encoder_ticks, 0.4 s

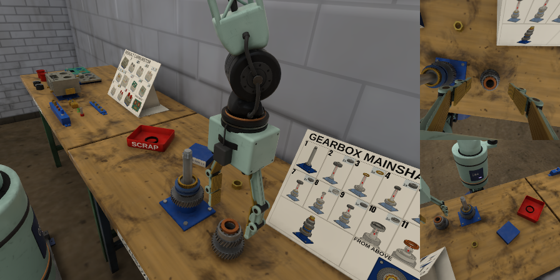R joints 36 32 126 0 22 -37, 510 -355 130, 0 0 -100, 0 -100 0, 112. Torso joints 153. Camera 168 -640 578, 58 65 -50, 76 -64 5
2463,2411,3487,2048,2294,1632,112,153

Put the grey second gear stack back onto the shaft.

2463,2438,3494,2046,2258,1635,112,153
